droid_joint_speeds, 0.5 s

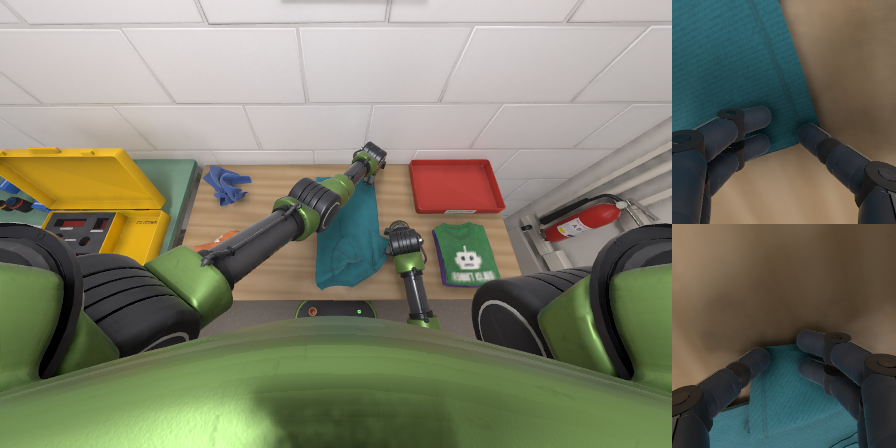R joints -8 -26 122 -17 -59 -153, 365 -209 21, 0 0 -100, -97 26 0, 20, tips 0 -19 146, 12 18 147, -12 18 146. L joints -33 49 23 -9 -33 -167, 668 -153 20, 0 0 -100, 90 -44 0, 20, tips 0 19 146, 12 -18 147, -12 -18 147. Torso joints 657. Base. Head 0 66. Camera 92 -1 839, 40 0 -91, 0 -100 0

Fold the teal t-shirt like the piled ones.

[0.00, 0.00, -0.02, 0.00, 0.01, 0.01, 0.84, 0.000, 0.000, 0.000, 0.000, 0.000, 0.000, 0.000, 0.000, 0.000, 0.00, 0.04, -0.10, -0.02, 0.06, 0.02, 0.84, 0.000, 0.000, 0.000, 0.000, 0.000, 0.000, 0.000, 0.000, 0.000, 0.000, 0.000, 0.000, 0.000, 0.00, 0.00]
